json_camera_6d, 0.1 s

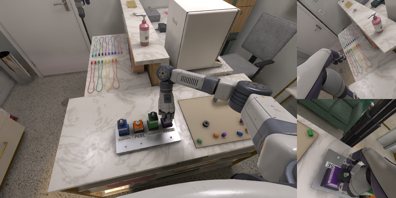R 101 85 682, 0 63 77, 5 77 -63, 31, tips 15 21 124, 24 65 126, 6 68 125, -10 40 66, -21 39 60. L -195 -279 393, 0 63 77, 20 76 -62, 96, tips 15 12 123, 21 -106 124, 4 -106 125, -13 -107 122, -28 -104 102. Base. Camera 687, 0 -63 -77
{"right": {"position": [0.101, 0.085, 0.682], "rotation": [0.999, -0.040, 0.037, 0.054, 0.772, -0.633], "gripper": 0.031, "thumb": [0.015, 0.021, 0.124], "index": [0.024, 0.065, 0.126], "middle": [0.006, 0.068, 0.125], "ring": [-0.010, 0.040, 0.066], "little": [-0.021, 0.039, 0.060]}, "left": {"position": [-0.195, -0.279, 0.393], "rotation": [0.979, -0.159, 0.130, 0.205, 0.758, -0.619], "gripper": 0.096, "thumb": [0.015, 0.012, 0.123], "index": [0.021, -0.106, 0.124], "middle": [0.004, -0.106, 0.125], "ring": [-0.013, -0.107, 0.122], "little": [-0.028, -0.104, 0.102]}, "base": [0.000, 0.000, 0.000]}

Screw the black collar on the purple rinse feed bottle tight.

{"right": {"position": [0.101, 0.084, 0.682], "rotation": [0.978, 0.162, -0.128, -0.206, 0.757, -0.620], "gripper": 0.013, "thumb": [0.016, 0.035, 0.121], "index": [0.023, 0.061, 0.124], "middle": [0.006, 0.061, 0.123], "ring": [-0.010, 0.040, 0.063], "little": [-0.021, 0.039, 0.058]}, "left": {"position": [-0.195, -0.279, 0.393], "rotation": [0.979, -0.159, 0.130, 0.205, 0.758, -0.619], "gripper": 0.096, "thumb": [0.015, 0.012, 0.123], "index": [0.021, -0.106, 0.124], "middle": [0.004, -0.106, 0.125], "ring": [-0.013, -0.107, 0.122], "little": [-0.028, -0.104, 0.102]}, "base": [0.000, 0.000, 0.000]}
